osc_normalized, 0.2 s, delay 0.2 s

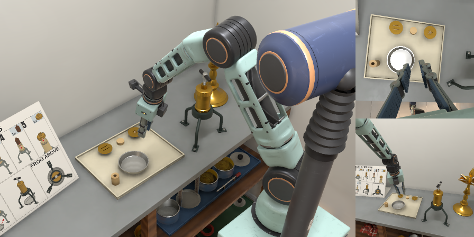R 578 16 166, 31 -6 -95, 36 -92 17, 25. Base. Camera -319 709 1145, 56 -53 -64, -67 -74 2

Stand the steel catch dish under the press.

[-0.043, 0.171, -0.130, -0.167, 0.070, 0.126, 0.64, 0.000, 0.000, 0.000]
